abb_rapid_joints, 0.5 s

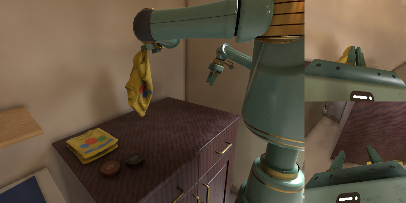R joints 23 33 -9 100 89 -119 14, 475 -301 187, 26 26 -93, -70 72 0, 66. L joints 93 26 -98 94 30 -73 -65, 660 84 438, 98 -9 -20, -8 -100 4, 5. Torso joints 532. Base. Camera -78 726 487, 69 -63 -35, -69 -72 -6
T_ROB_R: MoveAbsJ [23.3,32.5,-9.0,100.3,88.7,-119.0,13.7], vmax, fine, tool0;
T_ROB_R: g_MoveTo 65.9;
T_ROB_L: MoveAbsJ [92.5,26.5,-97.8,94.2,29.9,-72.8,-65.2], vmax, fine, tool0;
T_ROB_L: g_MoveTo 4.9;
Set_torso [531.7];
Set_base [0.0,0.0,0.0];

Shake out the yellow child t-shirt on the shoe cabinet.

T_ROB_R: MoveAbsJ [27.7,33.5,-14.0,95.1,88.9,-124.4,19.5], vmax, fine, tool0;
T_ROB_L: MoveAbsJ [85.5,24.3,-98.9,95.7,26.3,-77.8,-60.2], vmax, fine, tool0;
T_ROB_L: g_MoveTo 6.2;
Set_base [0.0,0.2,0.0];
